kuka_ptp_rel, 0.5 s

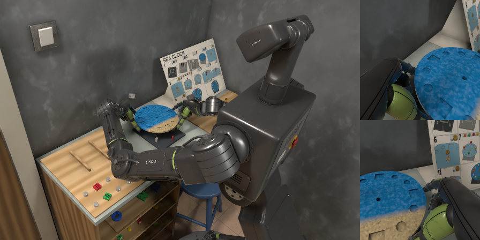R joints 12 40 -40 130 -6 -79 105, 451 -170 69, 43 39 -81, 75 -66 8, 70, tips 13 -8 124, 16 110 121, 7 44 74, -10 40 66, -21 39 60. L joints 51 10 -43 59 76 -63 -4, 566 -34 61, -36 -46 -82, -79 61 0, 63, tips 14 6 124, 16 -100 125, 6 -44 74, -10 -41 66, -22 -39 59. Torso joints 445. Base. Camera -164 679 864, 45 -65 -61, -77 -63 9

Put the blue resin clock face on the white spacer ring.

R: GRIP(61.6)
R: SET_thumb({thumb_x 1.6, thumb_y 1.0, thumb_z 0.4})
R: SET_index({index_x -1.6, index_y -10.2, index_z 5.4})
L: PTP_REL {A1 -0.04, A2 0.07, A3 -0.03, A4 0.21, A5 -0.02, A6 -0.01, A7 0.14}
L: GRIP(62.0)
L: SET_index({index_x -1.1, index_y 0.8, index_z 1.0})
